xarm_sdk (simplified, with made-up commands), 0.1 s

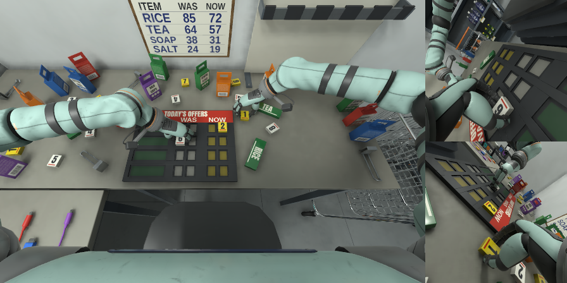R 499 -119 14, 0 -1 -100, 5 100 -1, 24, tips 13 20 104, 17 57 105, 3 57 105. L 389 104 27, 14 0 -99, 3 100 0, 28, tips 13 -16 105, 17 -56 105, 3 -57 105. Base. Head 0 54. Camera 142 0 502, 45 0 -89, 0 -100 0
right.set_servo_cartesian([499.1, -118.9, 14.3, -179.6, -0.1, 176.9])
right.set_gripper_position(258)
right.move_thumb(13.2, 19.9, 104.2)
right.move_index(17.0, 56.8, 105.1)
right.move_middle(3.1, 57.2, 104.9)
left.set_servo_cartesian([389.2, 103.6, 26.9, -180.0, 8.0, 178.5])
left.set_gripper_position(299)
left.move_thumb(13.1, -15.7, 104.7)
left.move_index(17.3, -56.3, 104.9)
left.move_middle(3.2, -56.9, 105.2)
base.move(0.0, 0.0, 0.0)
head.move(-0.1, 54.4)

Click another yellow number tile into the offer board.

right.set_servo_cartesian([499.1, -119.0, 14.2, -179.6, 0.0, 176.9])
right.set_gripper_position(105)
right.move_thumb(15.0, 40.6, 97.9)
right.move_index(16.8, 41.7, 100.2)
right.move_middle(3.5, 49.5, 102.1)
left.set_servo_cartesian([389.4, 103.8, 28.9, -180.0, 8.0, 178.6])
left.set_gripper_position(349)
left.move_thumb(13.1, -13.7, 104.7)
left.move_index(17.3, -60.9, 104.9)
left.move_middle(3.2, -61.4, 105.2)
